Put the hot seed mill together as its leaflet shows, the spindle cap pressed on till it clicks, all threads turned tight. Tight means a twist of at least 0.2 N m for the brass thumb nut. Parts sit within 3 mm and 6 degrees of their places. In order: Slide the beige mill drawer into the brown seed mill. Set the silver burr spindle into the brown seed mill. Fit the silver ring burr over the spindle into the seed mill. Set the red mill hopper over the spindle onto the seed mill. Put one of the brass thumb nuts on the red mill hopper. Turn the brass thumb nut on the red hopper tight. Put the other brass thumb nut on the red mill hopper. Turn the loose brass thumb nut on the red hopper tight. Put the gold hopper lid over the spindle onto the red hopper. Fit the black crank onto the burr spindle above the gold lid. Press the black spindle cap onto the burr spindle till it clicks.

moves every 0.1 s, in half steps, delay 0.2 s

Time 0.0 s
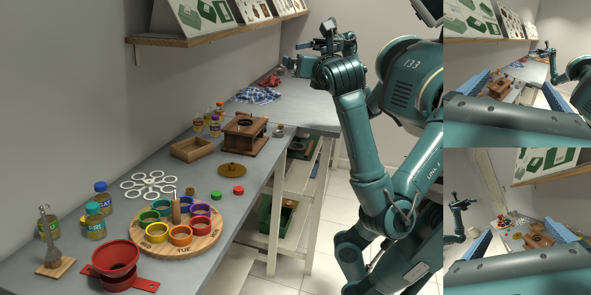C525 R578551573419506441442504581110e653615592 L553543459494507600599509505110e585607391

hold
L504506503495500498500
L512514505487502498500
L519524510479502496500
L525532511472502495500
L526534513468504495500
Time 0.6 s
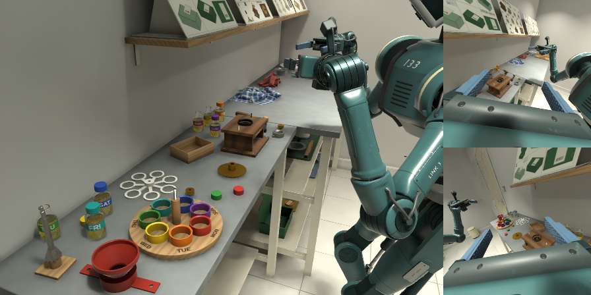C525 R578551573419506441442504581110e653615592 L555546460495516599600508504110e585605389

L526534513465506495500
L523532512465504495500
L520528512466504496500
L518526511464504497500
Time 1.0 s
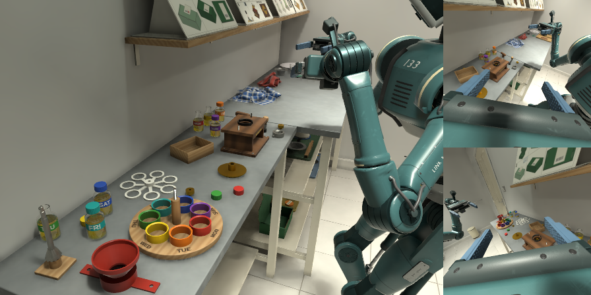C525 R578551573419506441442504581110e653615592 L561554462499541591600504499110e582597383

L515524510464506497500
L511522508467504498500
L510520506468504500500
L509516504472504500500e479458503
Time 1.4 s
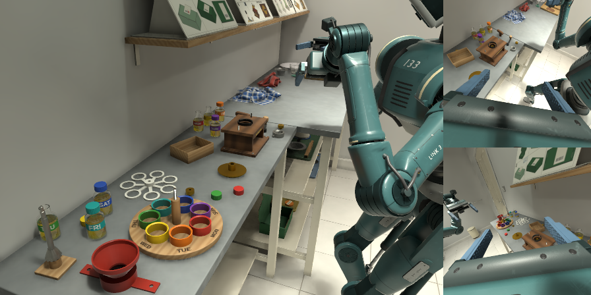C525 R578551573419506441442504581110e653615592 L564559465503564577600501495110e576587383

L506512503479502500500e488462495
L504506500488500500500e494476494
hold
L500500500
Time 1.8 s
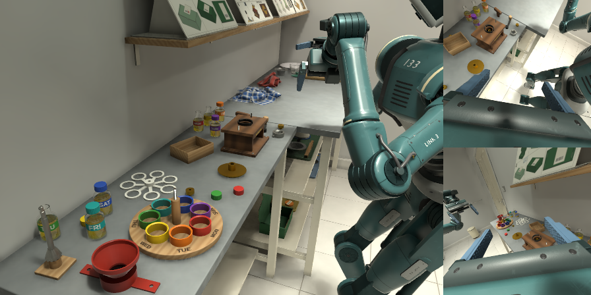C525 R578551573419506441442504581110e653615592 L566562465504576565600500493110e572579383

hold
hold
B502501496
B509503485
B517505469
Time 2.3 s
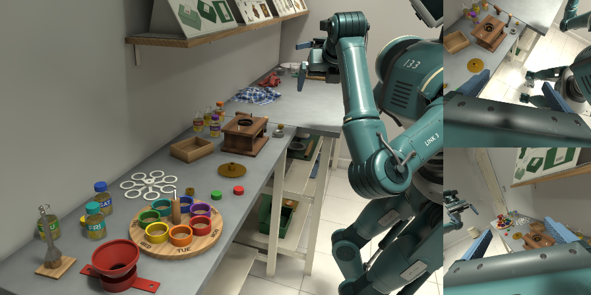C525 R578551573419506442442504581110e653615592 L565562465505576565600500492110e572579383

B525508455
B531510444
B536511436
B539511431
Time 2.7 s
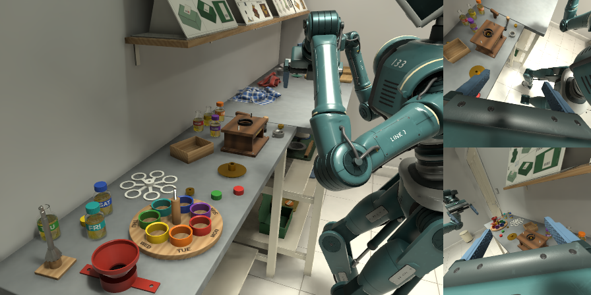C525 R580551581412506453453504588110e657615590 L554562476513575564598500480110e550579394

B540511429
B538511432
B535510438
B530509447
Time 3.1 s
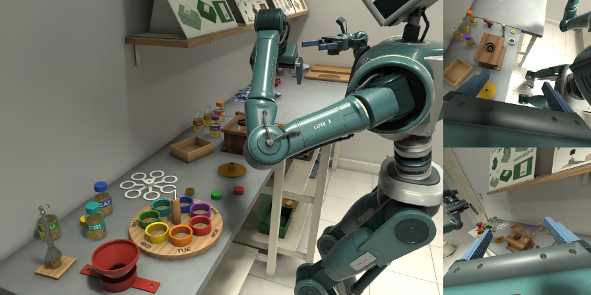C525 R585551593404506472472504596110e662615585 L537562496527575560591500459110e516579417

B523507458
B515504472
B506502487
hold
